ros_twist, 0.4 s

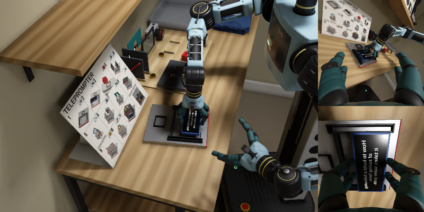R 406 34 52, 2 -1 -100, -98 19 -2, 66, tips 19 -42 131, 19 41 131, -19 40 131, -19 -42 131. L 313 293 214, 48 -85 -20, -68 -51 53, 112, tips 19 66 131, 19 -66 131, -19 -66 131, -19 66 131. Base. Camera 521 958 1024, 1 -72 -69, -100 3 -5

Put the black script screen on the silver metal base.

right_twist: {linear: {x: 0.001, y: 0.004, z: -0.019}, angular: {x: 0.00, y: 0.00, z: 0.02}}
right_gripper: {position: 0.051}
right_thumb: {thumb_x: 0.000, thumb_y: 0.000, thumb_z: 0.000}
right_index: {index_x: 0.000, index_y: 0.000, index_z: 0.000}
right_middle: {middle_x: 0.000, middle_y: 0.000, middle_z: 0.000}
right_ring: {ring_x: 0.000, ring_y: 0.000, ring_z: 0.000}
left_twist: {linear: {x: 0.000, y: 0.000, z: 0.000}, angular: {x: 0.00, y: 0.00, z: 0.00}}
left_gripper: {position: 0.112}
left_thumb: {thumb_x: 0.000, thumb_y: 0.000, thumb_z: 0.000}
left_index: {index_x: 0.000, index_y: 0.000, index_z: 0.000}
left_middle: {middle_x: 0.000, middle_y: 0.000, middle_z: 0.000}
left_ring: {ring_x: 0.000, ring_y: 0.000, ring_z: 0.000}
cmd_vel: {linear: {x: 0.000, y: 0.000}, angular: {z: 0.000}}
